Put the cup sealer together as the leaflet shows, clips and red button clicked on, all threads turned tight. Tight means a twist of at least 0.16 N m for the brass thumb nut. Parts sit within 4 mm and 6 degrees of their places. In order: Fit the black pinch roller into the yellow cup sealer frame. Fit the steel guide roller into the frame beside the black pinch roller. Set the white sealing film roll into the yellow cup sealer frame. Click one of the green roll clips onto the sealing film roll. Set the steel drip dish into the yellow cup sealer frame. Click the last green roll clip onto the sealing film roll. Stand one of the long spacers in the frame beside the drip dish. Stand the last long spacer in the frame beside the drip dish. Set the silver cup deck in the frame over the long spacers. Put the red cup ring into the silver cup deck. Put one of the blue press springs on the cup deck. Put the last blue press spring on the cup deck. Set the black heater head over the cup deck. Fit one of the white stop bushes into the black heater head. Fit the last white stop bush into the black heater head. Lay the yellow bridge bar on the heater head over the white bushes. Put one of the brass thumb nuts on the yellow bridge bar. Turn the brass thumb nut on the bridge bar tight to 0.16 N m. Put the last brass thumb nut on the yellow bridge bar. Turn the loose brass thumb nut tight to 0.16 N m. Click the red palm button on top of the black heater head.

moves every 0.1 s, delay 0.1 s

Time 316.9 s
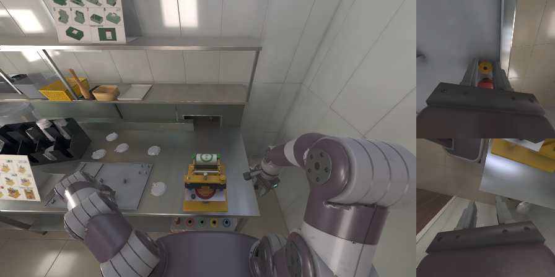C544 R557651324500600500459500591043e550543277 L351719335500600500471500404034e390612307

L501498499501500500466
hold
L501499499
hold
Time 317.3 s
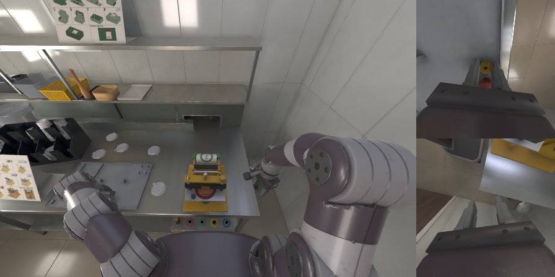C544 R557651324500600500459500591043e550543277 L351719335501600501471501404028e390612306

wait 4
L502498500
hold
hold
hold
L501484499
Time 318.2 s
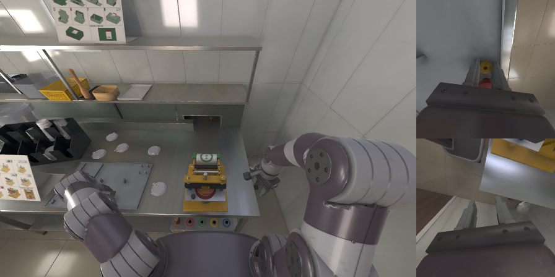C544 R557651324500600500459500591043e550543277 L351719336501600500471501404028e390612306

L503469499
L510456499
L521451498
L533448498
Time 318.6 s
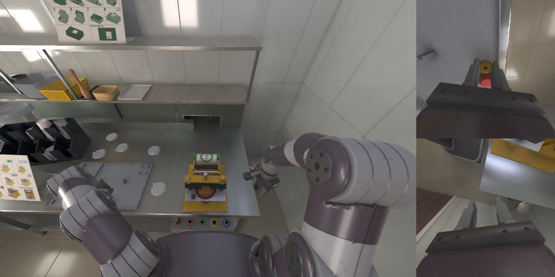C544 R557651324500600500459500591043e550543277 L353709335500600501471501404028e392601306

L543451499
L547452499499499499500
L548453499
L548453498
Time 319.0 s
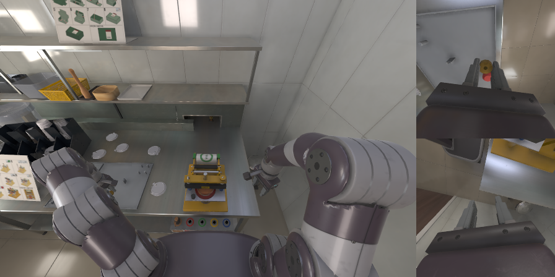C544 R556651324500600500459500591043e549543277 L368688335499600501472501404028e403578304

L548453498
L548454498
L548454499500499499500
L549455501500497499500
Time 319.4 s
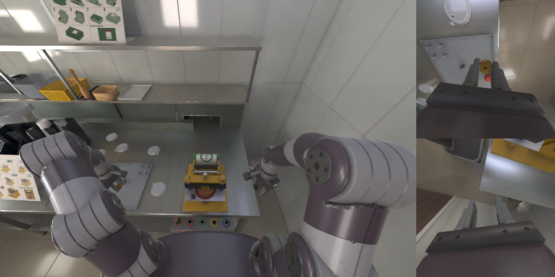C544 R556651324500600500459500591043e549543277 L388668335499600500472500404028e419559299

L549461503500494499500
L548475510500483499500
L546489517500472498500
L546497520500466498500
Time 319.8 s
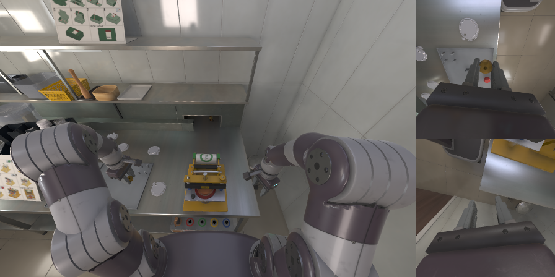C544 R556651324500600500459500591043e549543278 L408653337499600501485500401028e434549292

L547499520500465499500
L549499517501465499500
L550499512501465499500
L551498507501467499500
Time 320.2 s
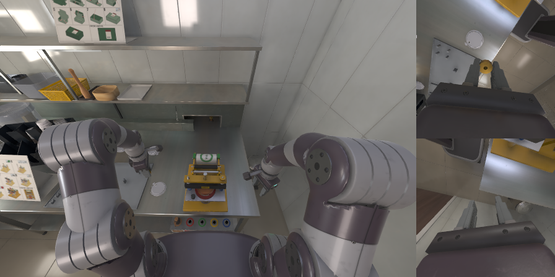C544 R556651324500600500459500591043e549543277 L428652345499600500534500406028e442548295

L554496503501471498500
L557492495501482498500
L561489488
L563487484500498499500
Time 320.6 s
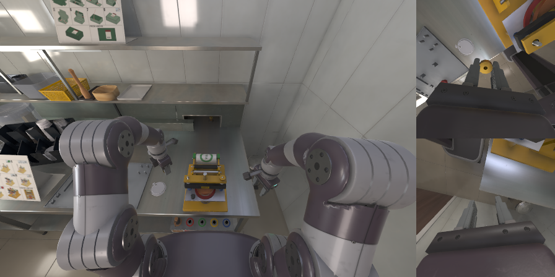C544 R556651324500600500459500591043e549543277 L450651347499600501568501427028e451547294

L560487484
L541491489
L519496494
L506498498
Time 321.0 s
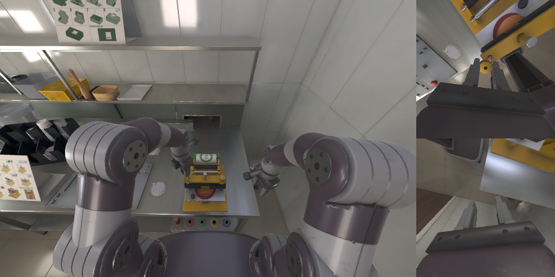C544 R556651324500600500459500591043e549543277 L472646341499600501569502428028e459545289

hold
R499499499
hold
L500499499
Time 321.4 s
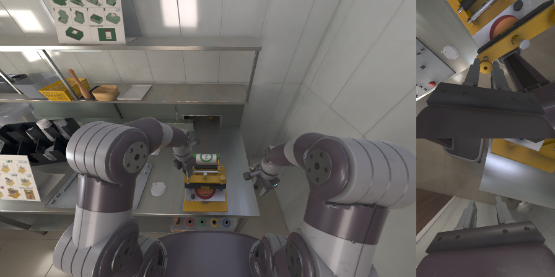C544 R556651324500600500459500591043e549543277 L474646341500600501569501428028e460545288

hold
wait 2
L499500499
L498500499
hold
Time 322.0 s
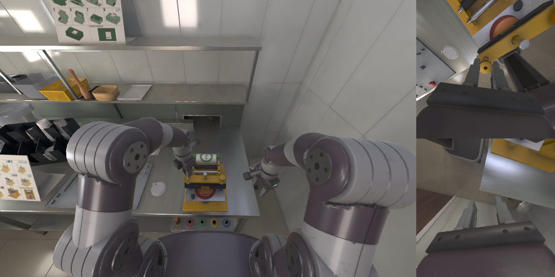C544 R556651324500600500459500591043e549543277 L474646341500600501569501428028e460545288

hold
hold
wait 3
L500506497
L500513496
